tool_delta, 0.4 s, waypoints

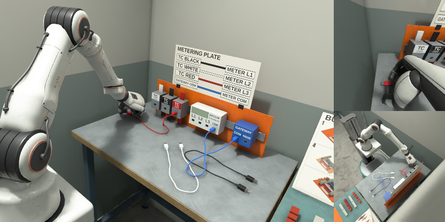R -162 581 1204, -24 87 43, 87 0 48, 11, tips 25 43 155, 25 90 157, 9 62 105, -14 57 93, -30 55 85. Base. Camera 596, 3 42 91, 100 -8 0

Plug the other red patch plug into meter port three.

R494507503500500500501t500500499i500499500m500500500r500500500l500500500 B500500500
